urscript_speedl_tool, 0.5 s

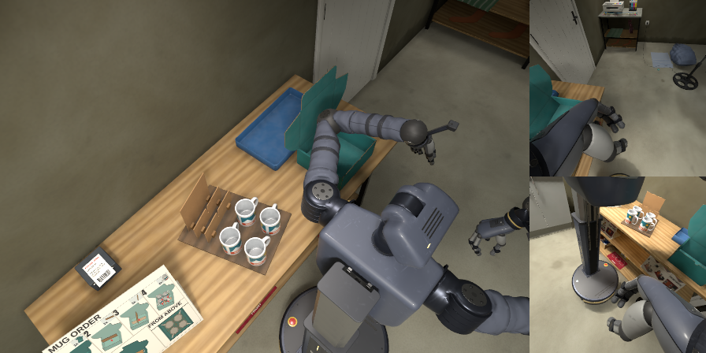R 661 1216 469, 11 92 -36, -94 22 26, 24, tips 15 27 124, 24 66 125, 6 66 125, -10 40 66, -22 40 59. L 495 1050 733, 41 85 -31, -20 -25 -95, 16, tips 15 -31 124, 24 -62 125, 6 -63 125, -10 -40 66, -22 -39 59. Base. Camera 1451, -5 84 54, 100 6 0

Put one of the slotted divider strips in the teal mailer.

speedl(in_tool([0.000, -0.001, 0.001, 0.00, 0.00, 0.00]), a=5) # right
rq_move(190) # right
set_thumb([0.000, 0.000, 0.000]) # right
set_index([0.000, 0.000, 0.000]) # right
set_middle([0.000, 0.000, 0.000]) # right
set_ring([0.000, 0.000, 0.000]) # right
set_little([0.000, 0.000, 0.000]) # right
speedl(in_tool([0.000, 0.000, 0.000, 0.00, 0.00, 0.00]), a=5) # left
rq_move(211) # left
set_thumb([0.000, 0.000, 0.000]) # left
set_index([0.000, 0.000, 0.000]) # left
set_middle([0.000, 0.000, 0.000]) # left
set_ring([0.000, 0.000, 0.000]) # left
set_little([0.000, 0.000, 0.000]) # left
set_base([0.251, 0.000, 0.000])
